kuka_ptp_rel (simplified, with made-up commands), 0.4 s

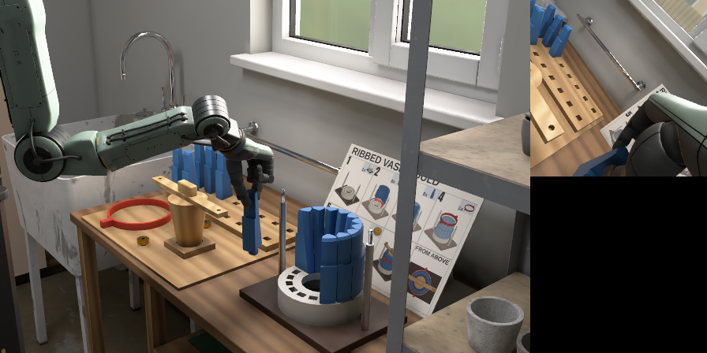R joints 52 -2 111 32 -80 -56, 444 -274 222, 10 -10 -99, 99 9 9, 10, tips 20 36 148, 21 75 150, 8 54 75, -13 51 67. Torso joints 831. Camera -701 -1155 814, 75 56 -35, 59 -80 0

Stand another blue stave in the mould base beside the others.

PTP_REL {A1 12.04, A2 7.80, A3 -8.41, A4 6.04, A5 -8.01, A6 -12.47}
GRIP(0.0)
